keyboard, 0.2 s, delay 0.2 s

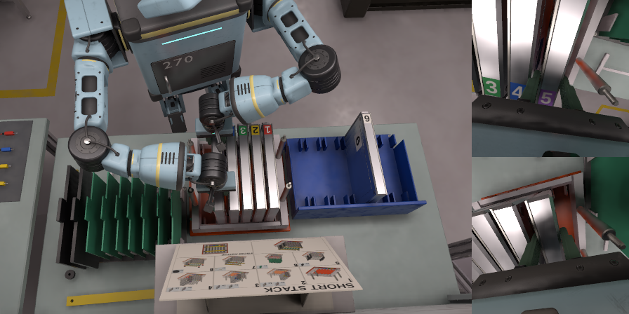R -44 1132 330, 3 100 -1, -100 3 -5, 35. L -53 1131 505, 3 100 -1, -100 3 -5, 35. Base. Camera 2119, 1 93 37, 100 -1 0

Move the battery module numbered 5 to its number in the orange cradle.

R> f5 z15 L> a1 f6 z15
